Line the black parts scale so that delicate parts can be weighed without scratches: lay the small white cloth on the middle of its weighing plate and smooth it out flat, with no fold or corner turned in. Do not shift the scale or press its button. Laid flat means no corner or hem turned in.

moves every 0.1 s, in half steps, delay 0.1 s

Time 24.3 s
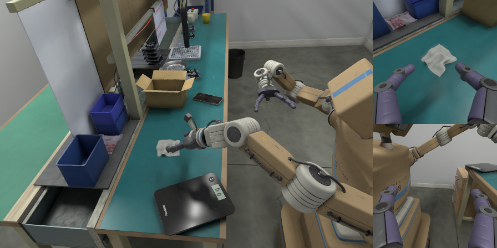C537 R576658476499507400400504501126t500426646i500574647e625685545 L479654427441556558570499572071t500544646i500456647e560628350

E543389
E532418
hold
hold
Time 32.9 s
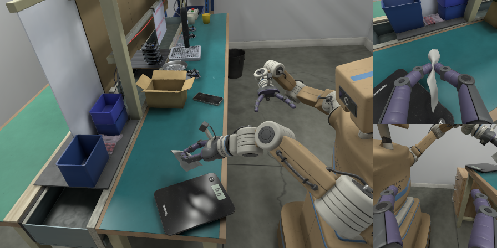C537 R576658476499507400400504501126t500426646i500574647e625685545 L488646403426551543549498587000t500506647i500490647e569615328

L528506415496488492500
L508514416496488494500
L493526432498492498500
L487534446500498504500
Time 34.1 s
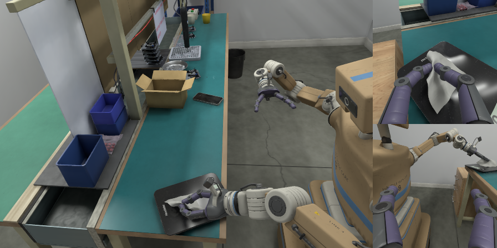C537 R576658476499507400400504501126t500426646i500574647e625685545 L484663367419546537541499591000t500506647i500490647e573628297

L498512488502500504500
L504516502
L506518510
L506516510
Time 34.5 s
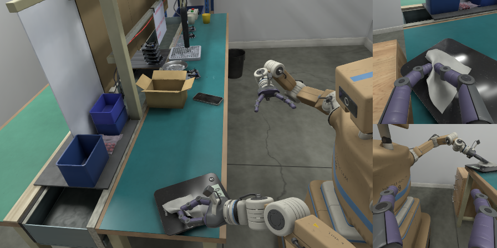C537 R576658476499507400400504501126t500426646i500574647e625685545 L484667365418544537541499591000t500506647i500490647e574632294

L506514508
L504508506
L504504502
hold
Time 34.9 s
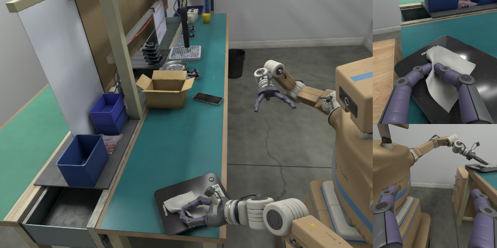C537 R576658476499507400400504501126t500426646i500574647e625685545 L484669367418543537541499591000t500505647i500490647e573633295

hold
hold
hold
hold
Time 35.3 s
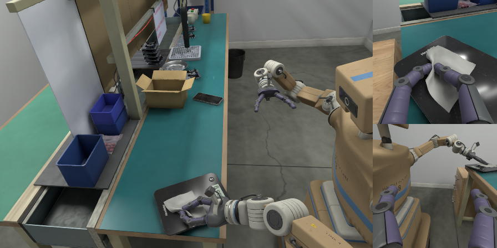C537 R576658476499507400400504501126t500426646i500574647e625685545 L484669367418543538541499591000t500505647i500490647e573633294

hold
hold
hold
hold
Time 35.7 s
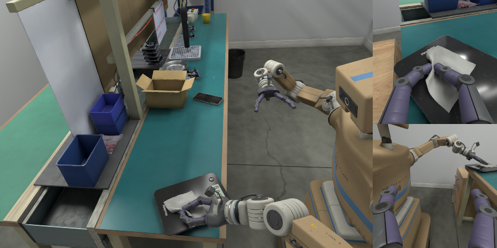C537 R576658476499507400400504501126t500426646i500574647e625685545 L484669367418543538541499591000t500505647i500490647e573633294

hold
Lt500487494
Lt500492496i500514494
Lt500501498i500505497
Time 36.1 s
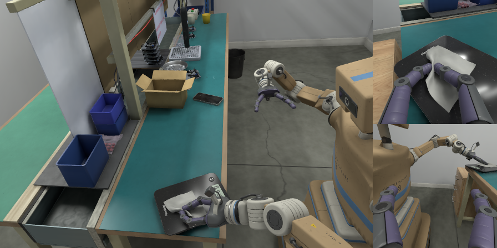C537 R576658476499507400400504501126t500426646i500574647e625685545 L484669367418543538541499591000t500505647i500490647e573633294

Lt500507499i500498499
Lt500508499i500497499
L502502500t500508500i500496500
Lt500507501i500496501
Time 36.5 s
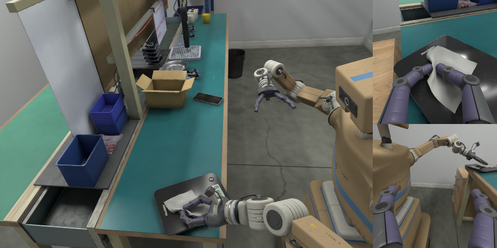C537 R576658476499507400400504501126t500426646i500574647e625685545 L484669367418543538541499591005t500510645i500489646e573633294

Lt500506502i500496501
Lt500508502i500493501
Li500493501
Lt500510501i500491501
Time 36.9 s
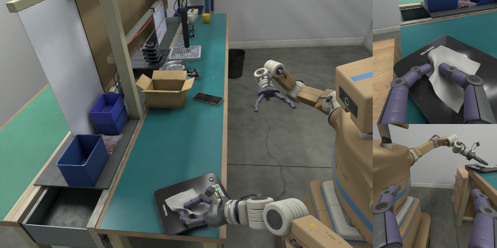C537 R576658476499507400400504501126t500426646i500574647e625685545 L484669367418543538541499591014t500516646i500486646e573633295

Li500492501
Lt500509500i500490500
Li500491500
Lt500507500i500490500
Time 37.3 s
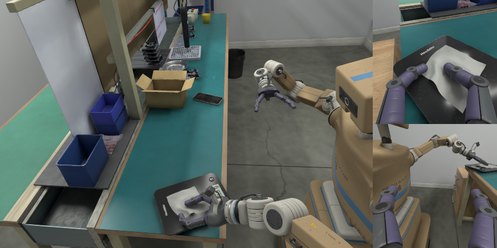C537 R576658476499507400400504501126t500426646i500574647e625685545 L484669367418543538541499591030t500525646i500478646e573633295

Li500491501
Lt500498500i500503500
Lt500491498i500512497
Lt500486497i500519495
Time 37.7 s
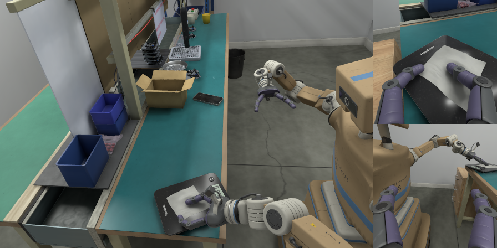C537 R576658476499507400400504501126t500426646i500574647e625685545 L484669367418543538541499591037t500528646i500474646e573633295

hold
hold
Lt500499500i500499501
Lt500507502i500489504
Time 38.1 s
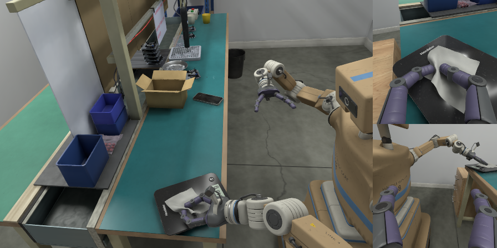C537 R576658476499507400400504501126t500426646i500574647e625685545 L484669367418543538541499591008t500516643i500491641e573633295

Lt500511503i500483505
Lt500511503i500485504
Lt500510502i500490502
L502502498t500507501i500493501
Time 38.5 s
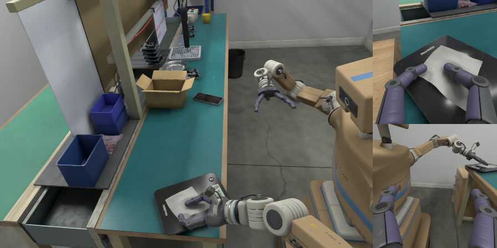C537 R576658476499507400400504501126t500426646i500574647e625685545 L484669367418543538541499591031t500525646i500478646e573633295

Lt500506501i500493501
Lt500507501i500490501
Li500490501
Lt500505500
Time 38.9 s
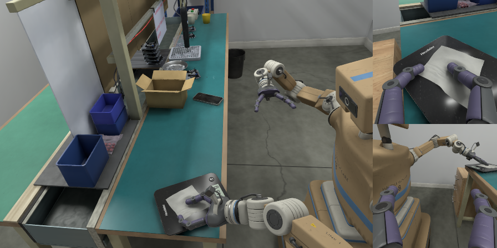C537 R576658476499507400400504501126t500426646i500574647e625685545 L484669367418543538541499591042t500531647i500472646e573633295

Li500493501
Lt500506499i500491500
L500498496i500491501
L500492496t500506499i500488500
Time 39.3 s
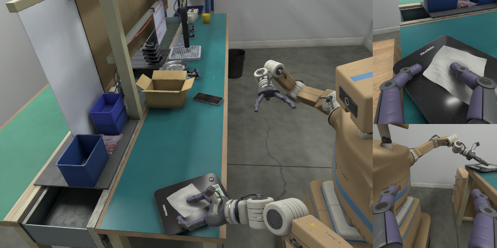C537 R576658476499507400400504501126t500426646i500574647e625685545 L484669367418543538541499591053t500536646i500467646e573633295

L502480498t500504500i500490500
L506468498t500501501i500495500
L522458498498500496500t500498501i500502500
L538454495496500490500i500505500
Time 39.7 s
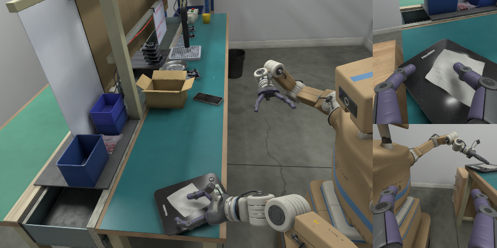C537 R576658476499507400400504501126t500426646i500574647e625685545 L485665367418544537541499591067t500541646i500457647e573631295

L554458495494500488500t500498500
L564468495494500488500
L568478495496500488500e514486496
L568482497496500488500e506496496
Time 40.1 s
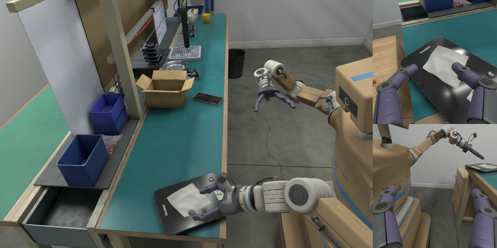C537 R576658476499507400400504501126t500426646i500574647e625685545 L497657366422551536542500591060t500538646i500462647e578625294

L556490495496500490500
L540494497496500492500
L522494498
hold
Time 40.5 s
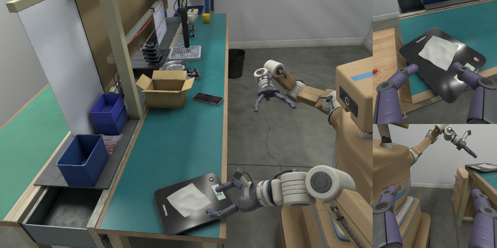C537 R576658476499507400400504501126t500426646i500574647e625684545 L507656365425557535542499591060t500538646i500462647e581624293

hold
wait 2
L502498500
L500498502
hold
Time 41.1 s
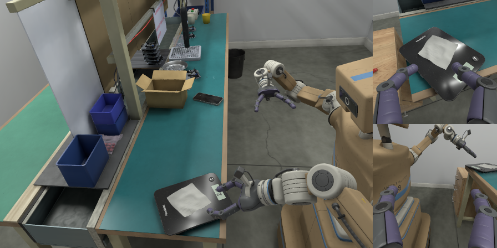C537 R576658476499507400400504501126t500426646i500574647e625684545 L507656365425557534541499591060t500538646i500462647e581623293

L500496500
hold
hold
L494500504500498502500t500494500i500506500
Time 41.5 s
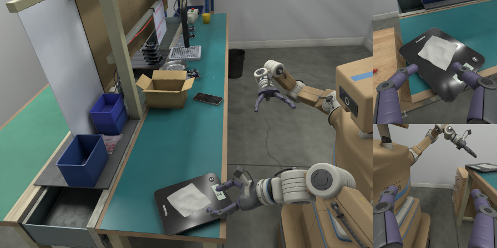C537 R576658476499507400400504501126t500426646i500574647e625684545 L507655366425557534542499591060t500538646i500462647e581623294

L486504508502496504500t500488500i500512500
L476508515502494506500t500488500i500512500
L470508519504492508500t500487500i500512500
L466510523504492508500t500494500i500511500
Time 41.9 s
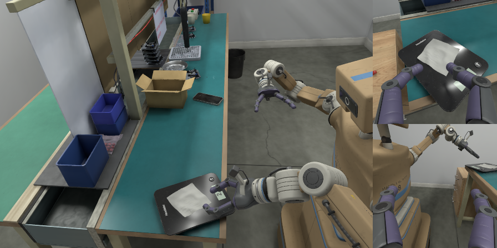C537 R576658476499507400400504501126t500426646i500574647e625684545 L503657368423555532539500592038t500527646i500472647e578623296

L466512521504492508500t500494500i500505500
L466516521504492510500i500505500
L468518521504492510500t500495498i500505498
L470520519504492510500t500499500i500501500
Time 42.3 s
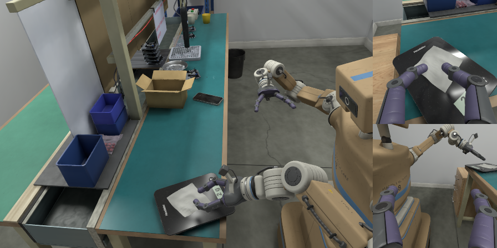C537 R576658476499507400400504501126t500426646i500574647e625684545 L496660372419550530533499594024t500520646i500480647e573624302

L472520517504492510500i500501500
L476524515502492508500
L482524512502494508500
L490520506502496508500
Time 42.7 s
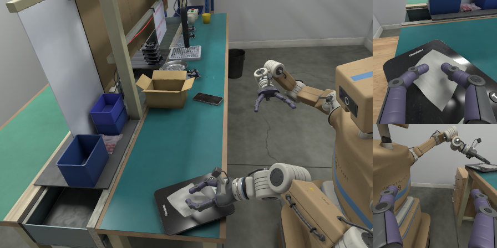C537 R576658476499507400400504501126t500426646i500574647e625684545 L489665377414544525527499596021t500519646i500482646e567627307

L494520502502496506500
L498514500
L500510500502498502500
L502504498502500502500
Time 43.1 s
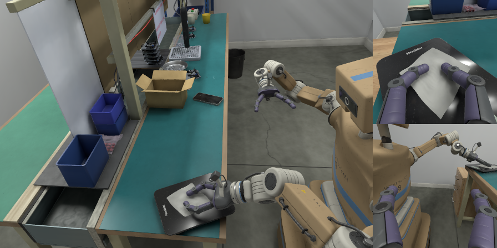C537 R576658476499507400400504501126t500426646i500574647e625684545 L487669378412541524525498597020t500519646i500482646e565629309

L502504496500504500500
L500504494500508500500
L500504494500510498500t500499499
L500504492500512498500i500499501
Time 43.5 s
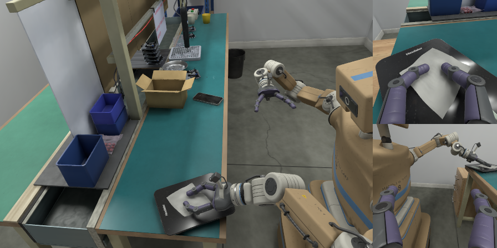C537 R576658476499507400400504501126t500426646i500574647e625684545 L487669377412539527528498596020t500519647i500483646e565631307

L500504492500514498500
L500504490500516498500
L500504490500518500500i500496501
L498504488500520500500i500495502
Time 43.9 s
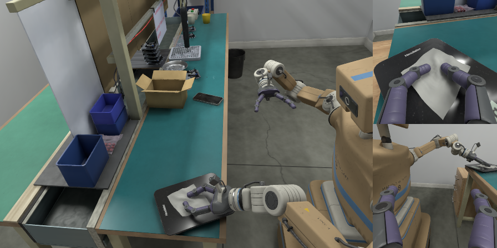C537 R576658476499507400400504501126t500426646i500574647e625684545 L487669376415540535538498593017t500518646i500485646e567634301

L498504488500520500500i500494502
L500504488498516500500i500494502
L500502490498512498500i500493502
Lt500500501
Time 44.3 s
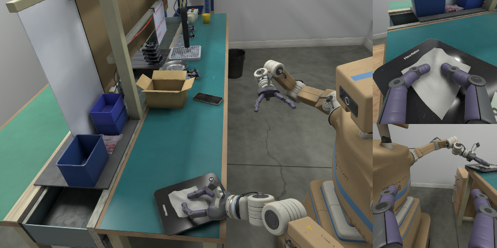C537 R576658476499507400400504501126t500426646i500574647e625684545 L486669375420539545549499587018t500518646i500484646e570638295

L502498496i500494502
L502488498i500494502e502488504
L504472496t500506500i500489501
L514442494498498494500t500518499i500479499
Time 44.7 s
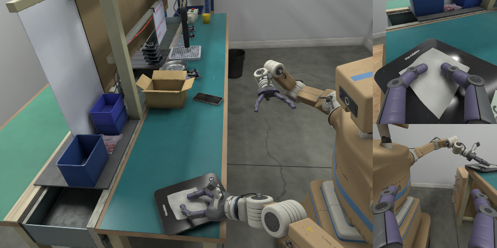C537 R576658476499507400400504501126t500426646i500574647e625684545 L486668374421540546550498587024t500519646i500479648e571637294

L528420489494496488500t500529500i500474499
L546416483492494486500
L559422475492492484500i500489499
L569434470492492482500
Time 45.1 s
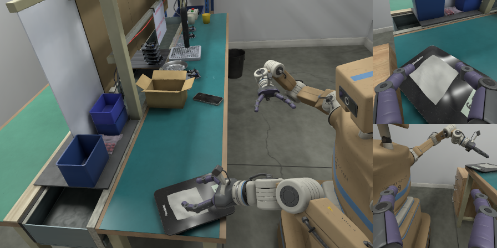C537 R576658476499507400400504501126t500426646i500574647e625684545 L493653372423548542547498588076t500546647i500454647e575628296

L571442470492492482500e528460507
L567454471492494486500
L557464475494494488500
L546474481496496490500
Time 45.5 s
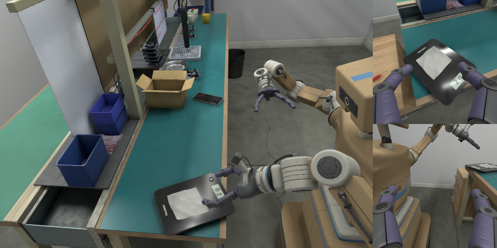C537 R576658476499507400400504501126t500426646i500574647e625684545 L507643365426557536543498590080t500548647i500452647e582619296

L532482487496498492500
L518490492
hold
hold
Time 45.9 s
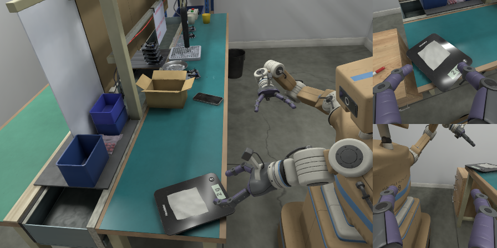C537 R576658476499507400400504501126t500426646i500574647e625684545 L512640363428561534542498591080t500548647i500452647e585616296

hold
hold
hold
hold
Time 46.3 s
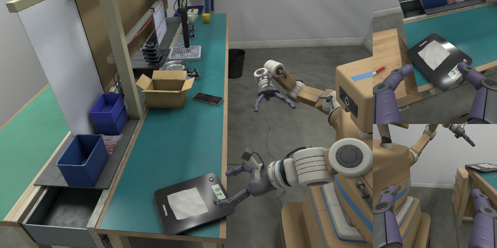C537 R576658476499507400400504501126t500426646i500574647e625684545 L512640363429561534542498591080t500548647i500452647e585616296

hold
hold
hold
hold
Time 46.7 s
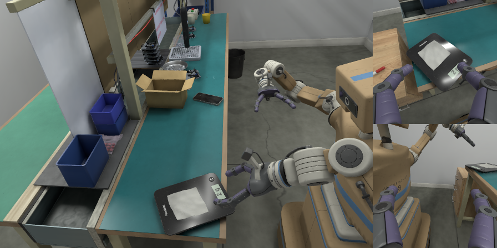C537 R576658476499507400400504501126t500426646i500574647e625684545 L512640363429561534542498591080t500548647i500452647e585616296

done
